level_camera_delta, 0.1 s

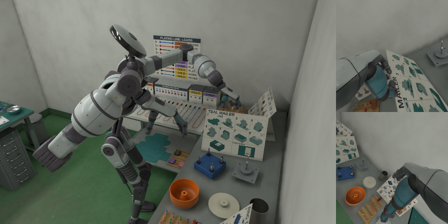R -28 553 789, 1 100 0, 99 -1 -11, 119, tips 21 -14 152, 30 130 154, 6 130 155. L 409 835 1436, 4 100 -3, -96 5 27, 13, tips 24 -35 133, 26 -82 135, 9 -54 93. Base. Camera 1127, -2 51 86, 100 3 0

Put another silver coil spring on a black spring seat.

R500500500500500500500t500500500i500500500m500500500 L526508553501497501501t500500500i500500500m500500500 B500500500
